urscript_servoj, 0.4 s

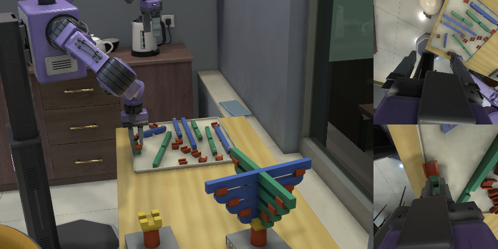R joints 45 75 88 136 -110 -82 14, 265 -240 37, 0 0 -100, 98 -18 0, 23. L joints 131 7 71 90 102 97 -138, 421 -54 402, 0 0 -100, 0 -100 0, 94. Torso joints 805. Base. Camera -189 -1789 772, 36 85 -39, 91 -41 -4
servoj([0.7785, 1.3086, 1.5307, 2.3787, -1.9249, -1.4247, 0.2376]) # right
rq_move(193) # right
servoj([2.2943, 0.1294, 1.2372, 1.5660, 1.7862, 1.6883, -2.4029]) # left
rq_move(0) # left
set_torso([0.805])
set_base([0.000, 0.000, 0.0000])

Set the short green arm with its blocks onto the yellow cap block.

servoj([0.7715, 1.2969, 1.5207, 2.3593, -1.9457, -1.4076, 0.2339]) # right
set_base([0.000, 0.000, -0.0001])
